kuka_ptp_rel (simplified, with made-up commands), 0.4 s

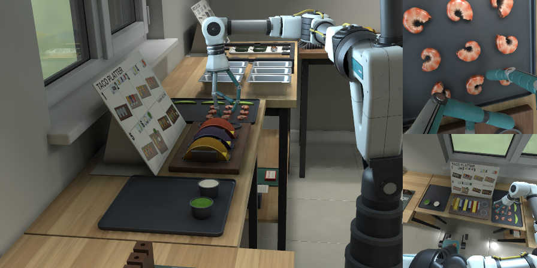R joints 88 88 -80 92 -84 97 53, 423 -502 32, -9 10 -99, -66 74 14, 67, tips 0 53 154, 29 17 200, -29 17 200. Torso joints 278. Camera 384 1229 614, 6 -93 -36, -100 -5 -4

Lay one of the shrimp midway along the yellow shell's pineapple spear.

PTP_REL {A1 -1.33, A2 0.14, A3 -0.68, A4 -0.02, A5 -0.04, A6 -2.09, A7 0.65}
GRIP(67.5)
